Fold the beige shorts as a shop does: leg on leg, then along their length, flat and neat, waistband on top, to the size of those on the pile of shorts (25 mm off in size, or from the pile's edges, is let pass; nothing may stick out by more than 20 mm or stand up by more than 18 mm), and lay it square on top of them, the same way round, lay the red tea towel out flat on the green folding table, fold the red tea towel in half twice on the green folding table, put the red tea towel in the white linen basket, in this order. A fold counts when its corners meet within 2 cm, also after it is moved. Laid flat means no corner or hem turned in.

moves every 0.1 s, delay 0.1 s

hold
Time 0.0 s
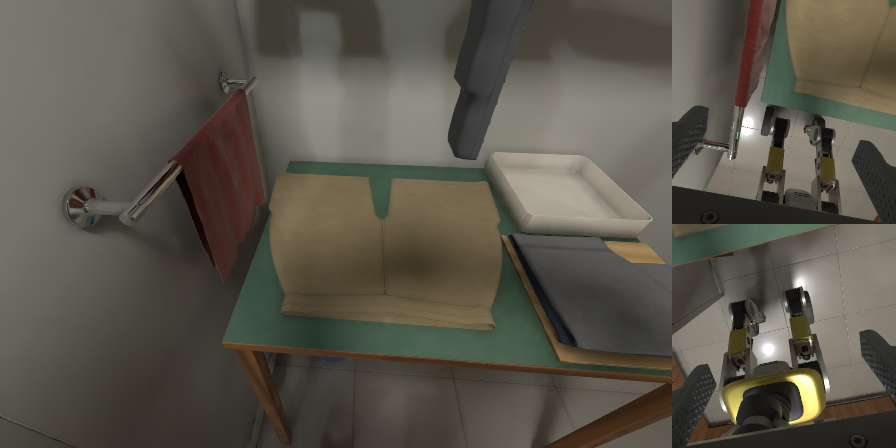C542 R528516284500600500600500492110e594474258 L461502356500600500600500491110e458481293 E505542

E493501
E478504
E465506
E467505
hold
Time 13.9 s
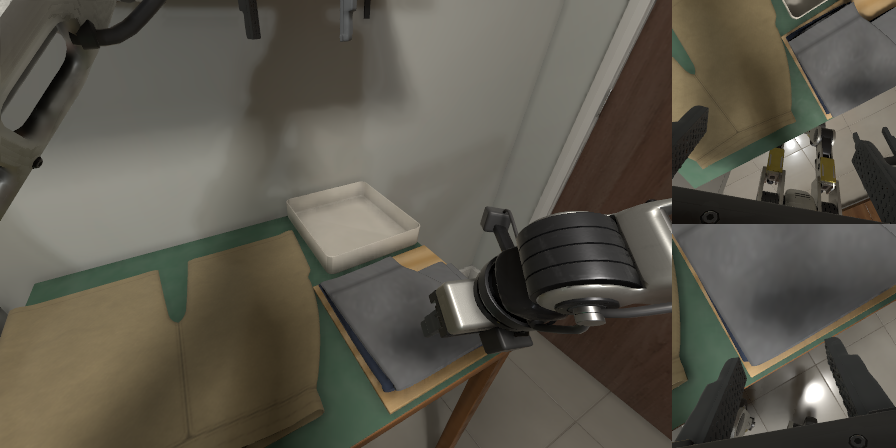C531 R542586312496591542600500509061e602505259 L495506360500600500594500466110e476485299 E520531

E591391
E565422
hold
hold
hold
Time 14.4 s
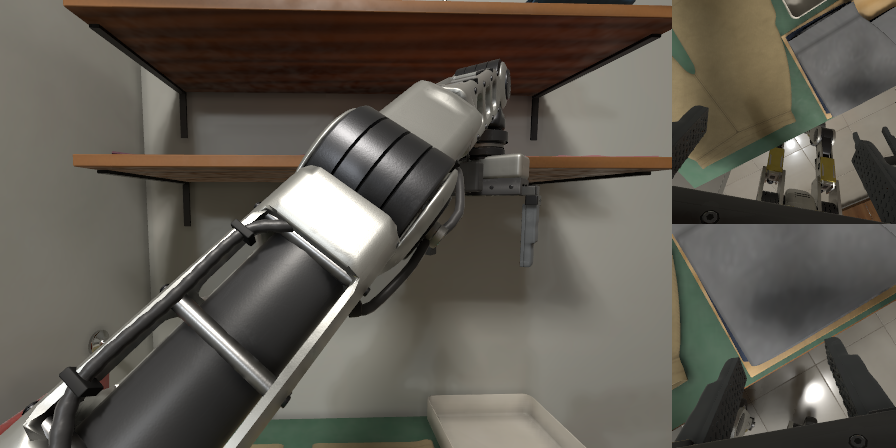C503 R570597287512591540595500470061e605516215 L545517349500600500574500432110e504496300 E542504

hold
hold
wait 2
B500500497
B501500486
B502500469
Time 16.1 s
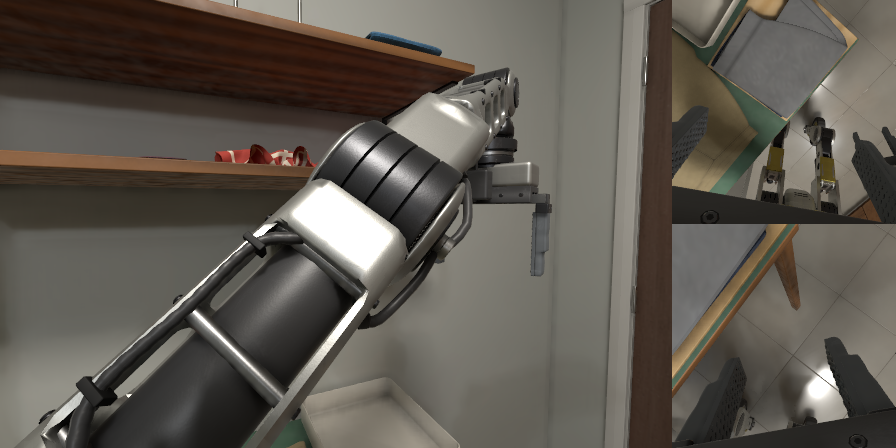C503 R571597286513591540595501469061e605516214 L546517349500600500573500432110e505496301 E543503

R499500501
hold
hold
L505506508502500498500
L511512517505500497495
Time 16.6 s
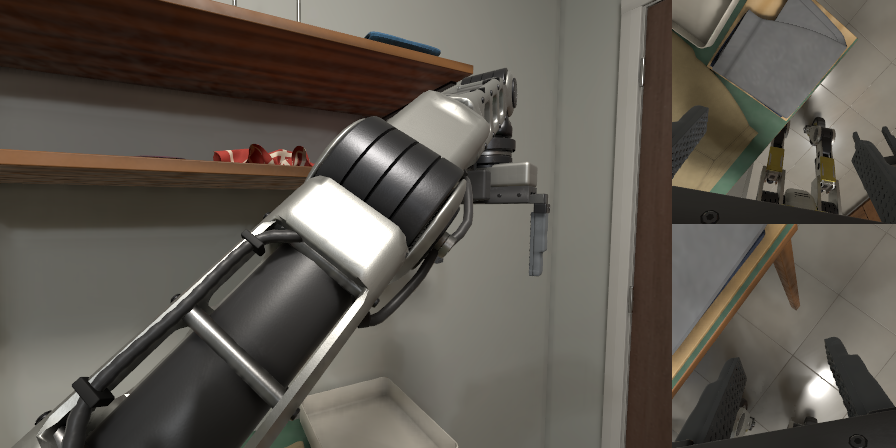C503 R571597286513591540595500469061e605516214 L546517349500600500573500432110e505496300 E543503

L515517522506500496500e508512504
L517519525507500495500e509514504
L518520527508500494500e508513505
L520521530509499493493e507514506
L521523533510499493500e506516507
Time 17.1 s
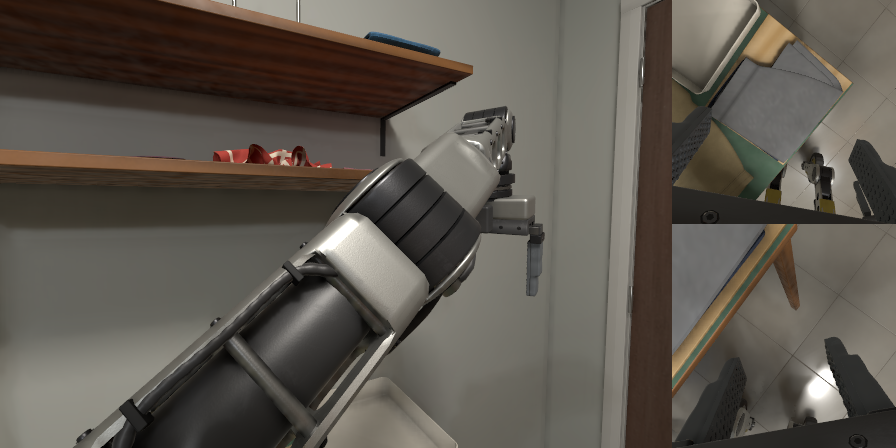C503 R571597286513591540595500469061e605516214 L555527362509599513573502432098e509502303 E543503

L523525535511500492496
L524526537512500491500
L524526539513500491495
L524527541514500491500
L524527541515499490495
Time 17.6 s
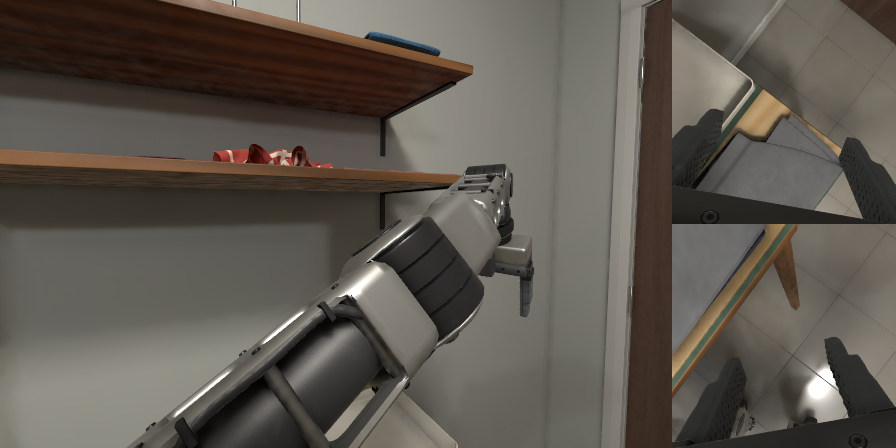C503 R571597286513591540595500469061e605516214 L568541382524591534574506433089e512511308 E543503

L523527540516499489500
L521525538516500489495
L519524536516500490500
L517522534516500490495
L515520530515500490500
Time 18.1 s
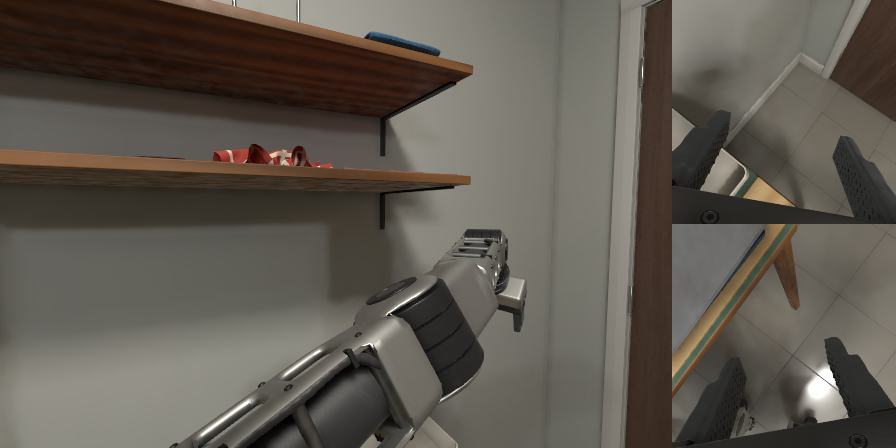C503 R571597286513591540595500469061e605516214 L579555402539572557576510436074e515524313 E543503

L512519527515500490496
L510517523515500490500
L508516520514500491496
L506514516513500492500e498516506
L503512513512500492497
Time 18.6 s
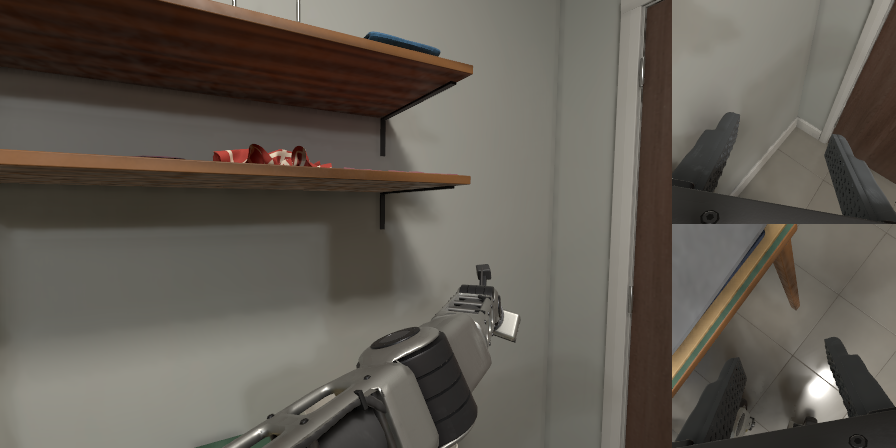C503 R571597286513591540595500469061e605516214 L585565415550546573578514439066e515536316 E543503

L503510510511501493500
L502510508509501494500
L501509506508501495500
L500506504507500496500
L500503502505499497500
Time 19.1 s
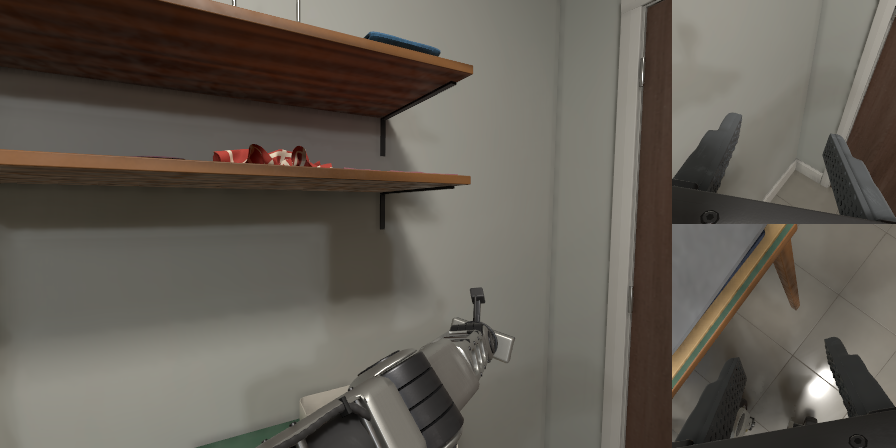C503 R571597286513591540595500469061e605516214 L586570419555527579579515440063e513543318 E543503

L500500501502500499497
hold
L499500500
hold
hold
